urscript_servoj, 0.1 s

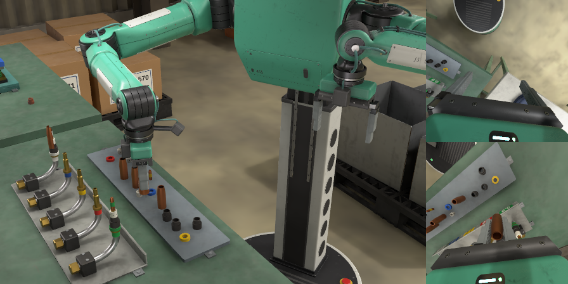R joints 79 30 -85 87 -99 89 -74, 641 -128 181, 0 0 -100, 75 66 0, 24. L joints 90 65 -76 130 99 -100 66, 426 282 331, 0 0 -100, 0 100 0, 110. Torso joints 738. Base. Camera 1501 606 884, -75 -47 -47, -52 85 -1
servoj([1.3834, 0.5174, -1.4919, 1.5263, -1.7306, 1.5458, -1.2886]) # right
rq_move(198) # right
servoj([1.5677, 1.1390, -1.3321, 2.2774, 1.7221, -1.7506, 1.1529]) # left
rq_move(0) # left
set_torso([0.738])
set_base([0.000, 0.000, 0.0000])

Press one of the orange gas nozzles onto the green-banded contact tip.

servoj([1.4316, 0.4897, -1.4920, 1.4125, -1.6997, 1.5561, -1.7567]) # right
rq_move(255) # right
set_base([0.000, 0.000, 0.0004])
